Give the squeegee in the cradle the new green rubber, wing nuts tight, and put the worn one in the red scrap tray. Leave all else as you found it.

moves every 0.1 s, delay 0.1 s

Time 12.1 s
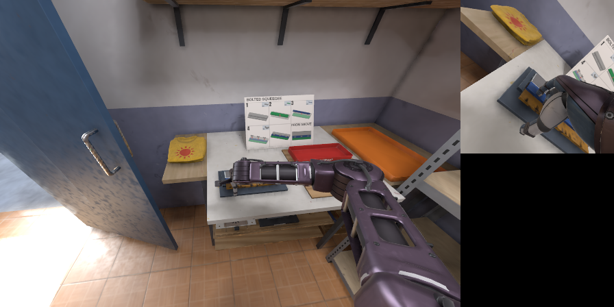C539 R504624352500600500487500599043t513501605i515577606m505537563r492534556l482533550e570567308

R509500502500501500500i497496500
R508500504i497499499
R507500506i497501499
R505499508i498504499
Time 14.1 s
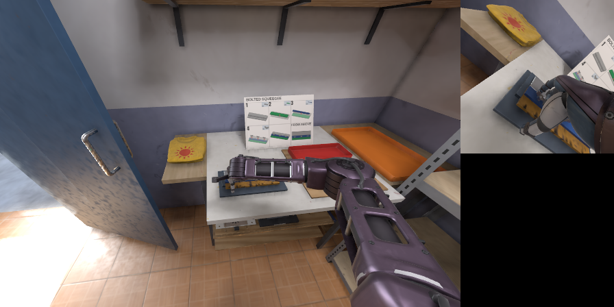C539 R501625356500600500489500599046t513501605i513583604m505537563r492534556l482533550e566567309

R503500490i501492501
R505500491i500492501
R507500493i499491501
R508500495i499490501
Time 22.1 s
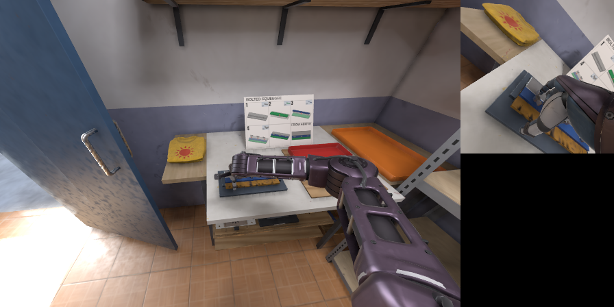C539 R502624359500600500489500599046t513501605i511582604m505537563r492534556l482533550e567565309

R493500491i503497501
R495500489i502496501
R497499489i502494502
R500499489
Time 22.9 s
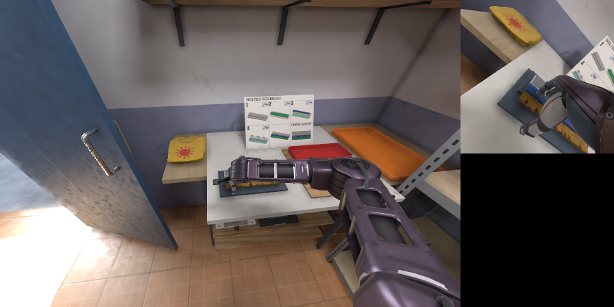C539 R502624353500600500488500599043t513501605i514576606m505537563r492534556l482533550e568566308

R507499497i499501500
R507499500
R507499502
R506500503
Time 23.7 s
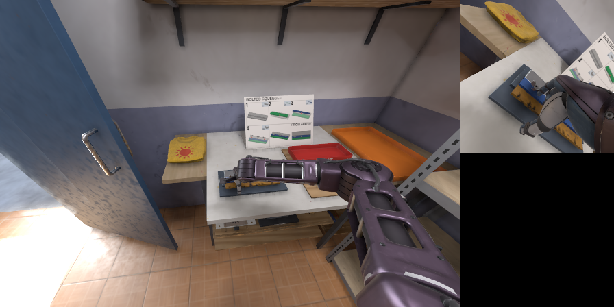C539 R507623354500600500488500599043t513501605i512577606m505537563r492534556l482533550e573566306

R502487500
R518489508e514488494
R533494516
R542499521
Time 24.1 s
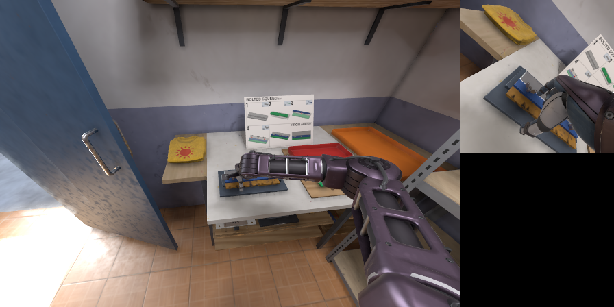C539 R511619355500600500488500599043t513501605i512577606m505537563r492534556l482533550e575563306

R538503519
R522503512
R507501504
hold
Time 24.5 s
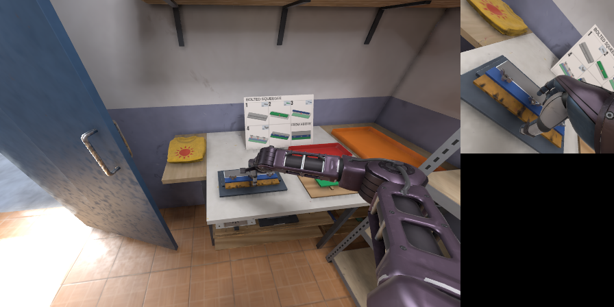C539 R523620362500600500488500599043t513501605i512577606m505537563r492534556l482533550e581562302

hold
R499505499
R499510498
R499512498
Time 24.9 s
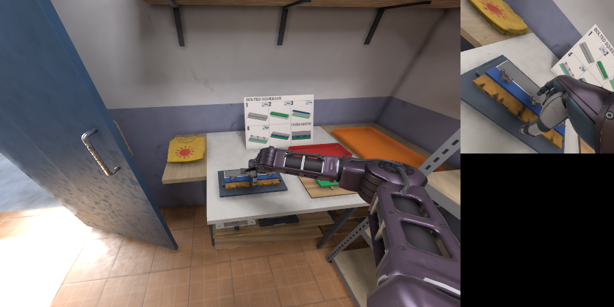C539 R523621362500600500488500599043t513501605i512577606m505537563r492534556l482533550e582563302

R499510498
R498506497
R496502494
R495499492
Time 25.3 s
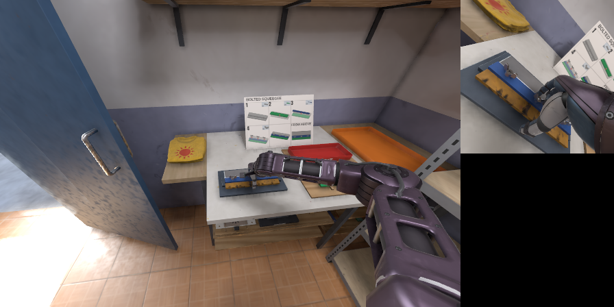C539 R523625361500600500488500599043t513501605i512577606m505537563r492534556l482533550e581565302

R496499491
R498499490
R500499490
R502499490i501495500
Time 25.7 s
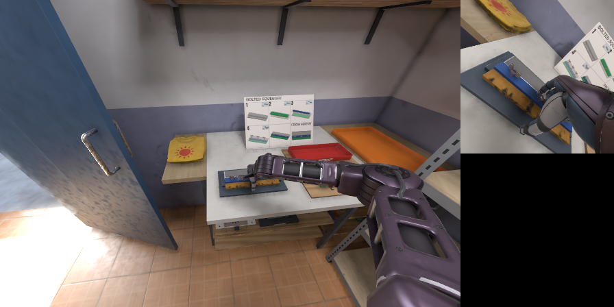C539 R522625358500600500488500599045t513501605i512582605m505537563r492534556l482533550e582565301

R504499491i501493501
R506499492i501492501
R508499494i500491501
R509500496i499490501
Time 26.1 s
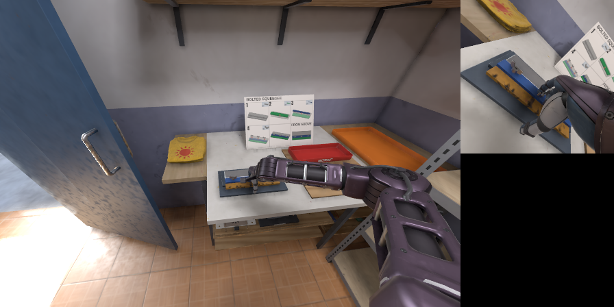C539 R523624355500600500488500599046t513501605i515583605m505537563r492534556l482533550e584565299

R510500498i498489501
R509500500i498492501
R509499502i497495500
R508499504
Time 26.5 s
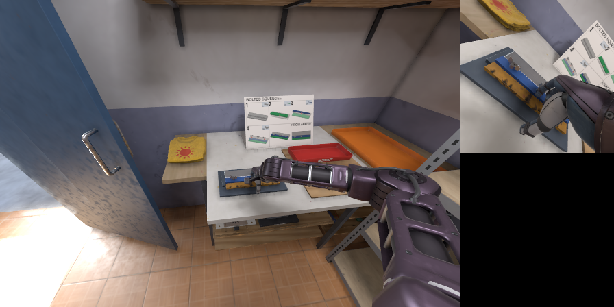C539 R526624355500600500488500599040t513501605i515572606m505537563r492534556l482533550e586565298

R507499506i497501500e501494500
R504500508i497503500e498496502
R502500509i498505499
R499500509i498506499
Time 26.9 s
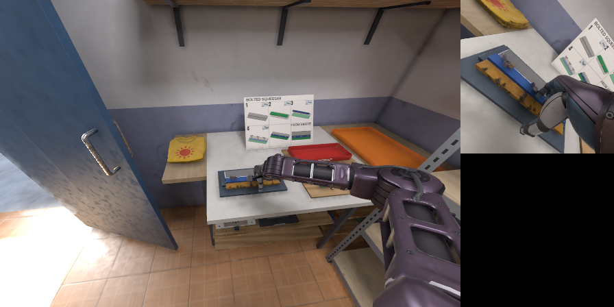C539 R528625358500600500488500599039t513501605i512570606m505537563r492534556l482533550e587564298

R497500508i499508499
R494499507i499509499
R492499506i500509499
R491499504
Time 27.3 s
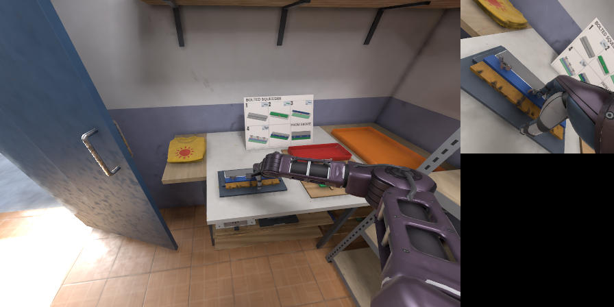C539 R527625361500600500488500599041t513501605i511574605m505537563r492534556l482533550e585564299

R490500502i502507499
R490500500
R490499498
R490499496i503502500
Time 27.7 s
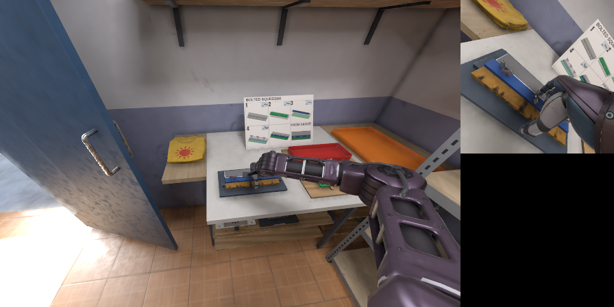C539 R525625362500600500489500599045t513501605i511581604m505537563r492534556l482533550e582565301

R490499494i503500501
R492499492i503498501
R493499490i502497501
R496499489i502495501
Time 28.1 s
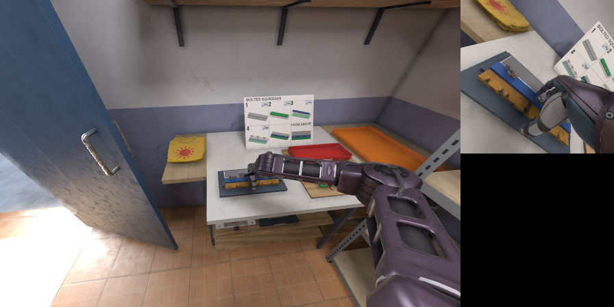C539 R522625360500600500489500599046t513501605i513583604m505537563r492534556l482533550e581565301

R498499489i502494501
R501499490i501493501
R503499491i501492501
R505500492i500492501
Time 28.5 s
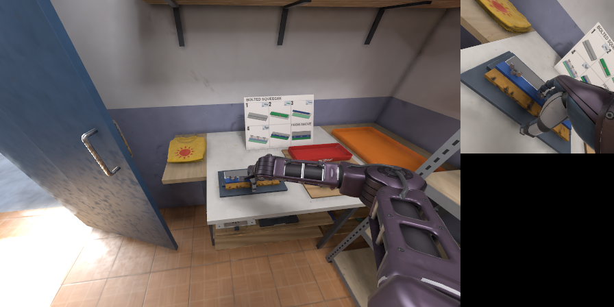C539 R522624357500600500488500599045t513501605i514582605m505537563r492534556l482533550e583565300

R507500493i499491501
R508500495i499491501
R510500497i497490501
R509500499i498492501
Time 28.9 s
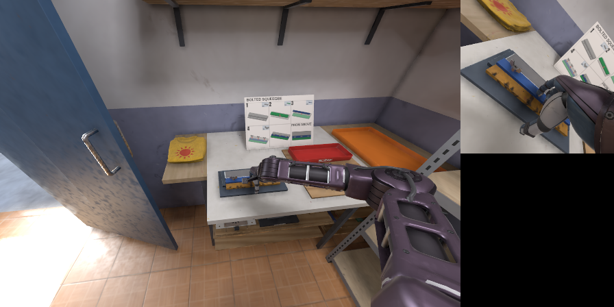C539 R525625355500600500488500599043t513501605i515577605m505537563r492534556l482533550e585565299

R509499501i498495500
R508499504i497498500
R507499506i497501500
R504499507i497504500
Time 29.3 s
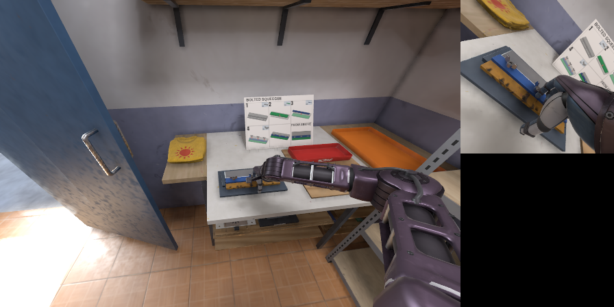C539 R528624356500600500488500599039t513501605i513570606m505537563r492534556l482533550e587565298

R502499508i498505499
R499500508i498506499
R497500509i499507499
R495500507i499508499e493496506
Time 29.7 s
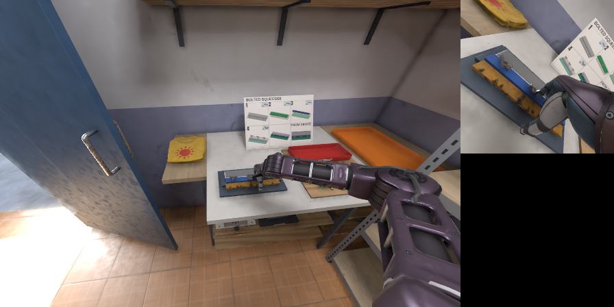C539 R528624359500600500488500599040t513501605i511571606m505537563r492534556l482533550e586565298

R493499506i500509499e494497505
R491499504e492499506
R490499502i501508499
R489500500i502506499
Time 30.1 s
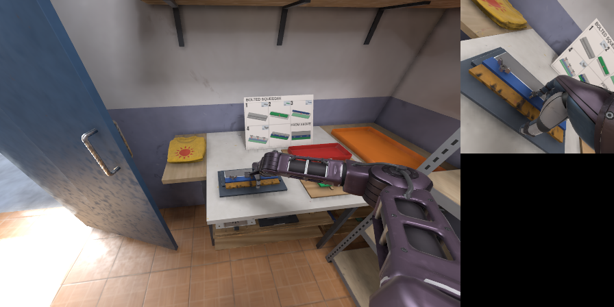C539 R526624362500600500489500599043t513501605i511577605m505537563r492534556l482533550e583564300

R489500498
R490500496i503502499
R491500494
R492500492i503498500
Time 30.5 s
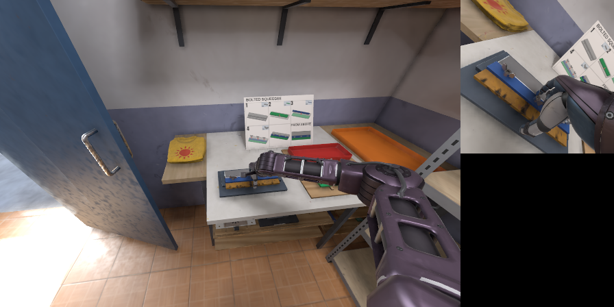C539 R523624361500600500489500599046t513501605i512582604m505537563r492534556l482533550e582564301

R493499491i502497501
R495499490i502495502
R498499489i502494502
R501499489i502493502
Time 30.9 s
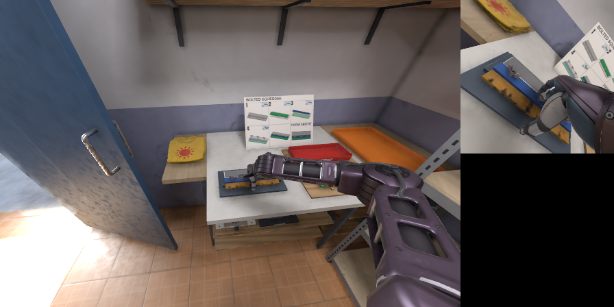C539 R522624358500600500489500599046t513501605i513583604m505537563r492534556l482533550e581565301

R503500490i501492502
R505500492i500491501
R507500493i499490501
R508500495i499490501
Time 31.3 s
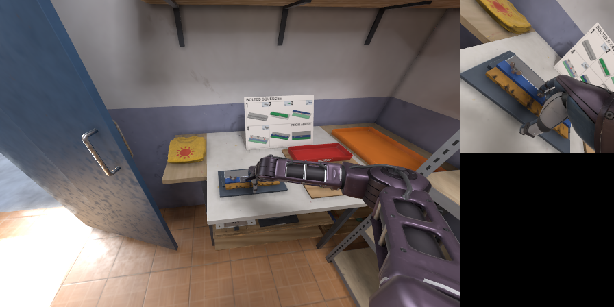C539 R523624356500600501488499599045t513501605i515581605m505537563r492534556l482533550e584565300

R510500497
R510500499i498494500
R509499502
R508499504i497500500
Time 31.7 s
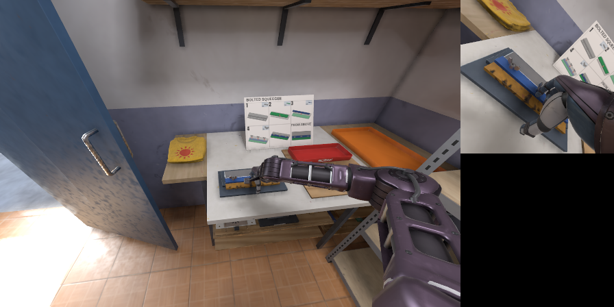C539 R526624355500600500488500599040t513501605i514572606m505537563r492534556l482533550e586565298

R507499505i497502500
Ri497504500
Ri498505499
R500500501i499505499
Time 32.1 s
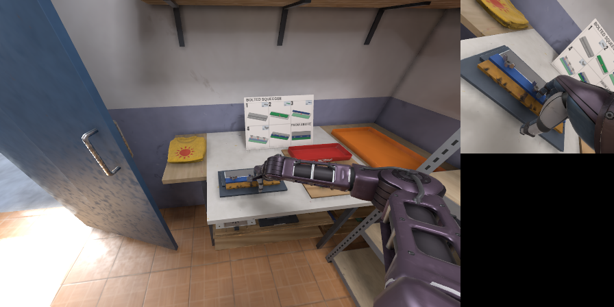C539 R528624357500600500488500599040t513501605i512572606m505537563r492534556l482533550e587564297

Ri499506499
Ri499506499
R499499500i499506499
R500499503i500506499
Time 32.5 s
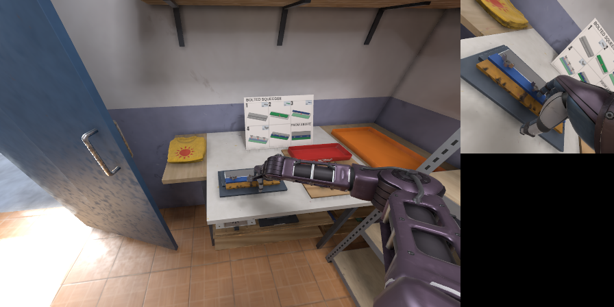C539 R528624357500600500488500599042t513501605i512575606m505537563r492534556l482533550e587564297

R500499507i500506499
R499499509i500506499
R496499508
R494499507i500506499
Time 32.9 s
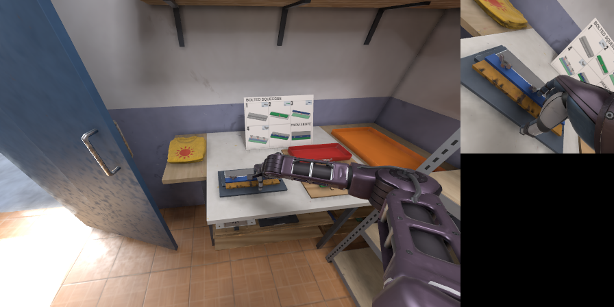C539 R529624359500600500488500599043t513501605i512576605m505537563r492534556l482533550e586565298

R492499506
R491500504
R490500502
R490500500i502503500e494496505
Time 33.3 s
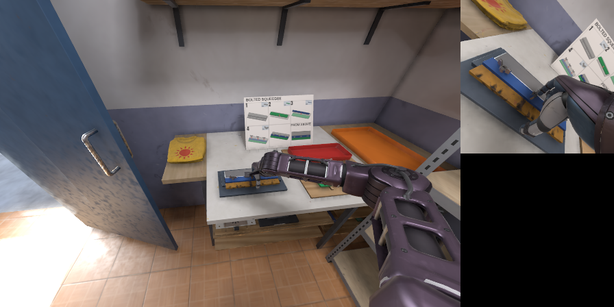C539 R526624361500600500489500599044t513501605i511579605m505537563r492534556l482533550e584565300

R490499498i502501500e495497504
R490499496
R491500494i502499501
R492500492i502498501
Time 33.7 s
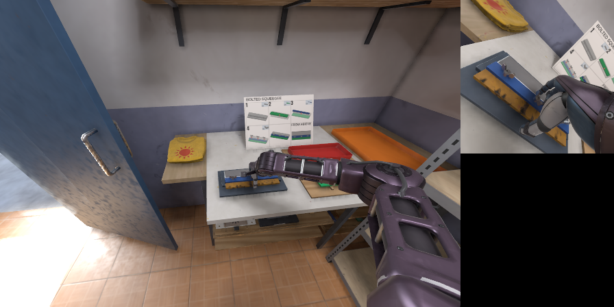C539 R523624361500600500489500599045t513501605i512581604m505537563r492534556l482533550e582564301

R493500490i503497501
R495500489i502495501
R498500489i502494501
R501500489i501493501
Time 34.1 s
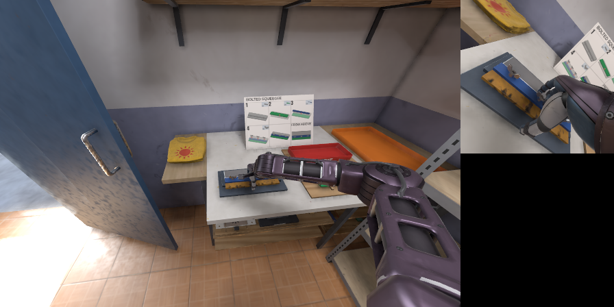C539 R522624358500600501489499599046t513501605i513582605m505537563r492534556l482533550e582564301

R503500490i501492501
R505500491
R507500493i500491501
R508500495i499491500
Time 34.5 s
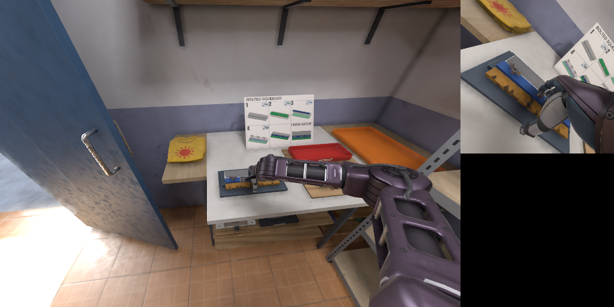C539 R523624356500600501488499599045t513501605i515581605m505537563r492534556l482533550e584564300

R510500497i499491500
R510500499i498494500
R509500501
R508500503i498500500
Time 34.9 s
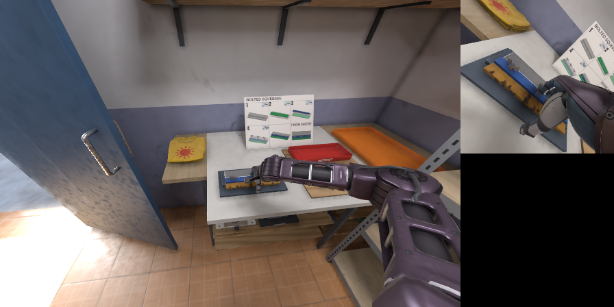C539 R526624355500600500488500599040t513501605i515572605m505537563r492534556l482533550e586564298

R507500505i497502500
R505500507i497503500
R503500508i496504500
R501500509i497506500
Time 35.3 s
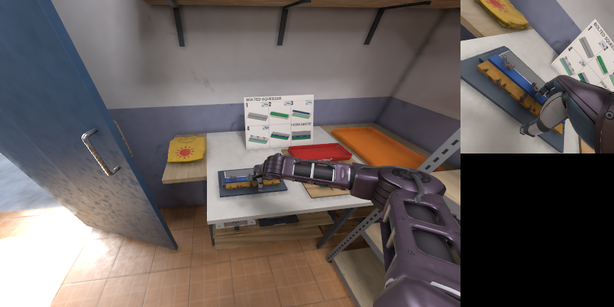C539 R528624358500600500488500599040t513501605i513571606m505537563r492534556l482533550e587564298

R498500509i498507499
R496500508i499507499
R493500506i500507499
R492500504i500508499
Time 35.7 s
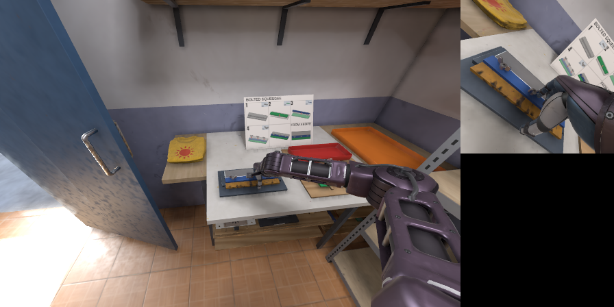C539 R528624361500600500488500599041t513501605i511574606m505537563r492534556l482533550e585564299

R490499503
R490499501i502506499
R489499499
R490500497i503503499e496498503
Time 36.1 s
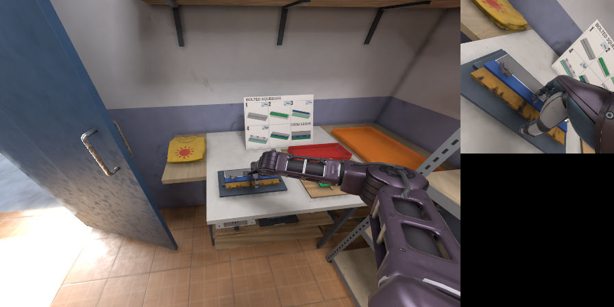C539 R525624362500600500489500599044t513501605i510580605m505537563r492534556l482533550e583564301

R490499495
R492499493i503499500
R493499491i503498501
R495499490i503496501
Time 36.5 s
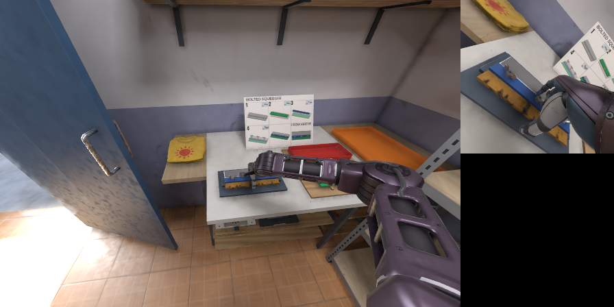C539 R522624360500600500489500599046t513501605i512583604m505537563r492534556l482533550e581564301

R498499489i502495502
R501500489i501493502
R503500490i500493502
R505500492i499498500
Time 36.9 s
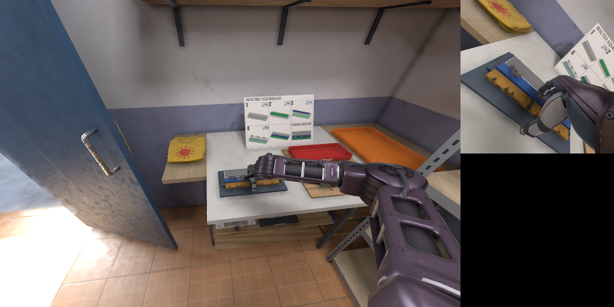C539 R522624357500600500488500599043t513501605i514578606m505537563r492534556l482533550e583564301

R507500495
R507500496
R508500498
R507499500
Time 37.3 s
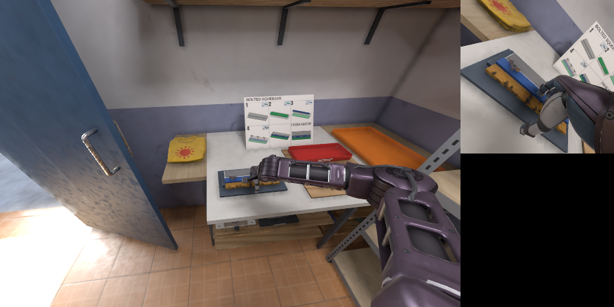C539 R525624355500600500488500599043t513501605i513577605m505537563r492534556l482533550e585564299

R507499502
R506499503
R505499503
R501496500
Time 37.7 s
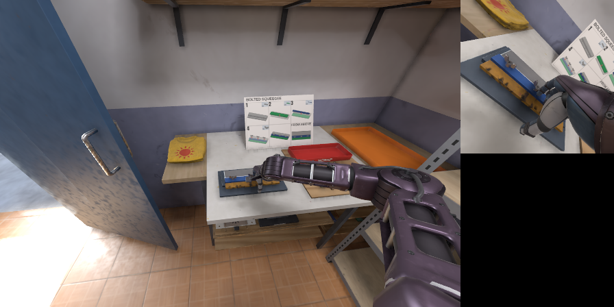C539 R528624356500600500488500599043t513501605i513577605m505537563r492534556l482533550e587564298

R498493497
R497489496
R503487500
R518489509
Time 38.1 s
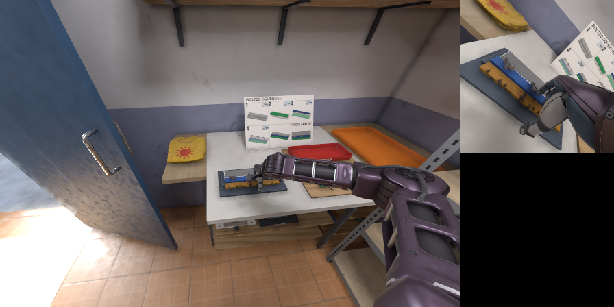C539 R528621355500600500488500599043t513501605i513577605m505537563r492534556l482533550e587563297

R532493517e511492491
R540500521
R537503519
R522503511
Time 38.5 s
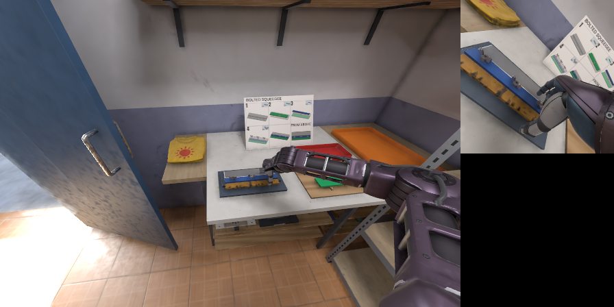C539 R540620362500600500488500599043t513501605i513577605m505537563r492534556l482533550e591561294

hold
hold
R499500499
hold
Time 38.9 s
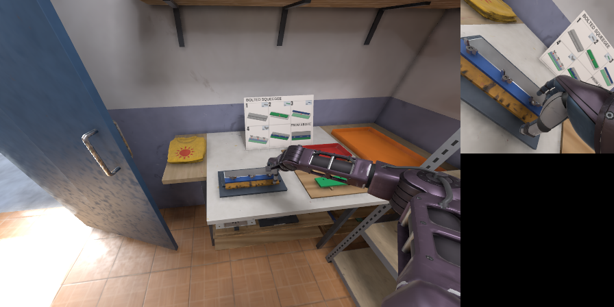C539 R544620364500600500488500599043t513501605i513577605m505537563r492534556l482533550e592561293

R499504499
R498508499
R498512499
R499511499
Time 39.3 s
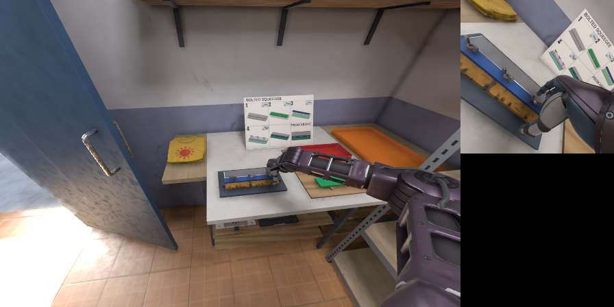C539 R543623364500600500488500599043t513501605i513577605m505537563r492534556l482533550e592562293

R499507497
R498503494
R497500491
R496499490
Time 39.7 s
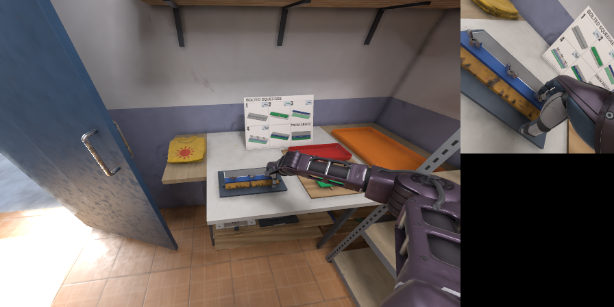C539 R543625363500600500488500599043t513501605i513577605m505537563r492534556l482533550e592564293

R498499490i499499500
R499499490
R501499491i500495501
R503499491
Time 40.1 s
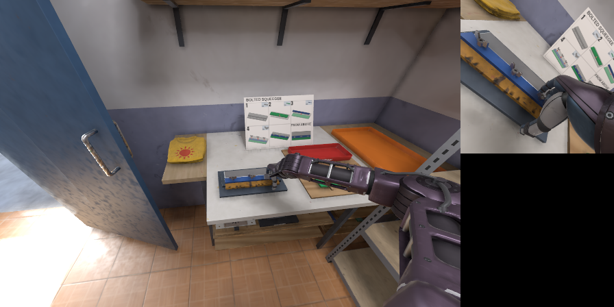C539 R543625360500600500488500599045t513501605i512582604m505537563r492534556l482533550e593564291

R506499492i500492501
R508499493i500490501
R509500496i499489501
R510500498i498490501
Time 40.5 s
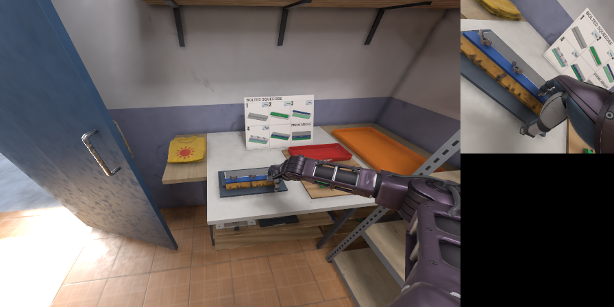C539 R545625358500600501488499599044t513501605i514580605m505537563r492534556l482533550e596564289

R509500500
R509499502
R508499504i498499500
R507499506i498502500
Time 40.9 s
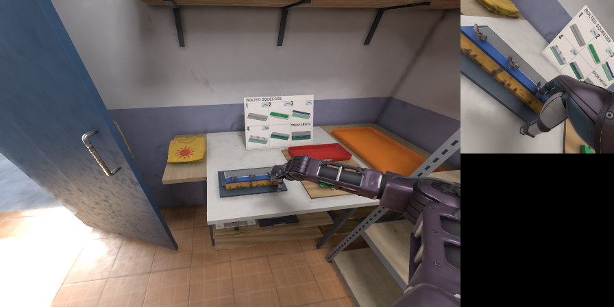C539 R548625358500600500488500599040t513501605i513571606m505537563r492534556l482533550e597563288

R504499508i498504500
R502499509i499505499
R499499509i499506499
R497500508i499507499
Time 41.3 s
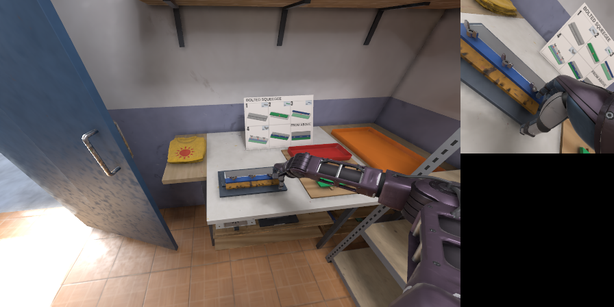C539 R550625361500600500488500599040t513501605i512571606m505537563r492534556l482533550e596563289

R494500507i499508499e494498507
R492500506i500508499e494497507
R491499504i500508499
R490499503i501507499
